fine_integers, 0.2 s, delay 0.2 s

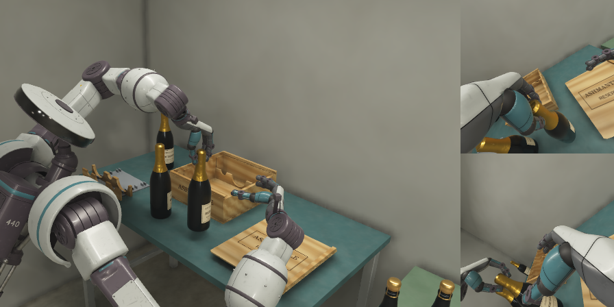R 611 -373 279, -4 100 0, 100 4 0, 108, tips 21 -6 153, 30 122 155, 6 123 154. L 591 -160 322, 0 0 -100, -100 -7 0, 23, tips 22 -36 153, 31 -83 155, 6 -76 153. Base. Camera -405 -1176 930, 69 61 -38, 67 -74 4
61103,-37345,27937,-11780,-12273,-11861,10803,2143,-605,15297,2981,12201,15463,584,12275,15449,59055,-15979,32189,22940,-21447,-88,2343,2212,-3554,15304,3098,-8312,15540,592,-7562,15266,0,0,0

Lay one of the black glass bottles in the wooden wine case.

60998,-37303,28009,-11778,-12283,-11867,10812,2159,-611,15294,2980,12265,15405,582,12281,15443,59150,-16407,34666,20713,-23655,70,878,2613,-5961,14498,2955,-6168,14863,577,-7295,15158,12,15,3
